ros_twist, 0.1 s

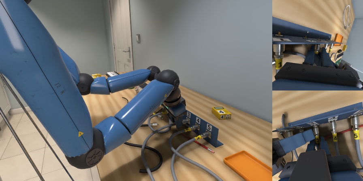R 553 -149 899, 39 13 -91, -19 -96 -22, 22. L 587 -131 912, 6 -70 -71, -13 -71 69, 25. Base. Camera 92 -556 1262, 51 79 -34, 82 -56 -5

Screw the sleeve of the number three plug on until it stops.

right_twist: {linear: {x: -0.006, y: 0.007, z: -0.009}, angular: {x: 0.24, y: -0.72, z: -0.28}}
right_gripper: {position: 0.022}
left_twist: {linear: {x: 0.011, y: -0.055, z: -0.057}, angular: {x: -0.06, y: 0.02, z: -0.05}}
left_gripper: {position: 0.025}
cmd_vel: {linear: {x: 0.000, y: 0.000}, angular: {z: 0.00}}
